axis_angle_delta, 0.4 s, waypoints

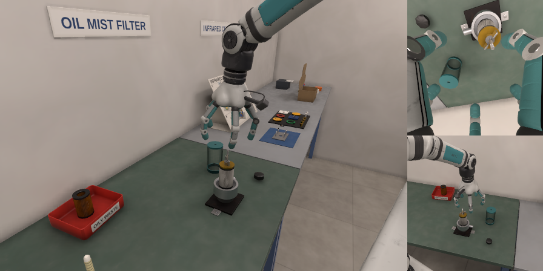R 568 14 219, 11 0 -99, 79 61 9, 119, tips 0 -70 147, 64 -21 147, 39 54 147, -39 54 147, -63 -21 147. Base. Camera 152 486 483, 67 -62 -40, -67 -74 1

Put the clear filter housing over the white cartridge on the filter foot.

position: 3.6 -3.1 -1.2; rotation: -0.21 -0.23 0.95 41.5; gripper: 8.9; thumb: 0.0 1.3 0.0; index: -1.7 0.5 0.0; middle: -1.0 -1.4 0.0; ring: 1.0 -1.4 0.0; little: 1.7 0.6 0.0
base: 0.0 0.0 0.0
